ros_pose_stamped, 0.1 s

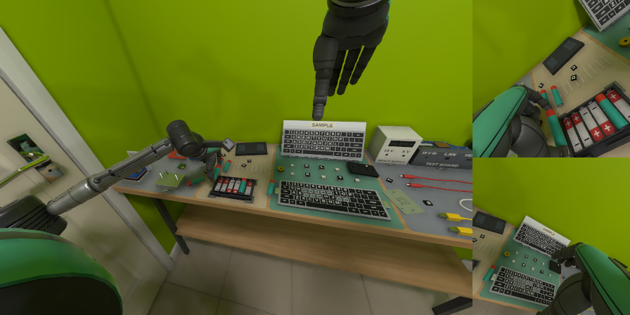R 495 51 338, 0 0 -100, 100 0 0, 96, tips 15 -12 123, 21 106 124, 4 106 125, -13 107 122, -28 104 102. L 507 330 70, 0 1 -100, -97 -25 -1, 40, tips 15 -10 124, 15 -85 125, 6 -45 63, -10 -43 56, -22 -42 51. Base. Camera 167 42 449, 69 41 -60, 45 -89 -9
right_pose: {position: {x: 0.4947, y: 0.0507, z: 0.3377}, orientation: {x: 0.707, y: 0.707, z: 0.000, w: 0.001}}
right_gripper: {position: 0.0960}
right_thumb: {thumb_x: 0.0150, thumb_y: -0.0121, thumb_z: 0.1230}
right_index: {index_x: 0.0211, index_y: 0.1057, index_z: 0.1242}
right_middle: {middle_x: 0.0040, middle_y: 0.1063, middle_z: 0.1253}
right_ring: {ring_x: -0.0125, ring_y: 0.1067, ring_z: 0.1216}
right_little: {little_x: -0.0281, little_y: 0.1044, little_z: 0.1022}
left_pose: {position: {x: 0.5073, y: 0.3304, z: 0.0695}, orientation: {x: -0.791, y: 0.612, z: 0.002, w: 0.006}}
left_gripper: {position: 0.0398}
left_thumb: {thumb_x: 0.0152, thumb_y: -0.0101, thumb_z: 0.1245}
left_index: {index_x: 0.0150, index_y: -0.0849, index_z: 0.1254}
left_middle: {middle_x: 0.0063, middle_y: -0.0451, middle_z: 0.0630}
left_ring: {ring_x: -0.0098, ring_y: -0.0431, ring_z: 0.0557}
left_little: {little_x: -0.0220, little_y: -0.0419, little_z: 0.0507}
base: {forward: 0.0000, left: 0.0000, turn_left: 0.000}

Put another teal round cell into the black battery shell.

right_pose: {position: {x: 0.4944, y: 0.0510, z: 0.3379}, orientation: {x: 0.707, y: 0.707, z: 0.000, w: 0.001}}
right_thumb: {thumb_x: 0.0149, thumb_y: -0.0120, thumb_z: 0.1231}
right_index: {index_x: 0.0211, index_y: 0.1056, index_z: 0.1243}
left_pose: {position: {x: 0.5066, y: 0.3255, z: 0.0591}, orientation: {x: -0.782, y: 0.623, z: 0.003, w: 0.005}}
left_gripper: {position: 0.0244}
left_thumb: {thumb_x: 0.0161, thumb_y: -0.0238, thumb_z: 0.1232}
left_index: {index_x: 0.0160, index_y: -0.0702, index_z: 0.1245}
left_middle: {middle_x: 0.0063, middle_y: -0.0443, middle_z: 0.0626}
left_ring: {ring_x: -0.0099, ring_y: -0.0433, ring_z: 0.0557}
left_little: {little_x: -0.0217, little_y: -0.0419, little_z: 0.0506}
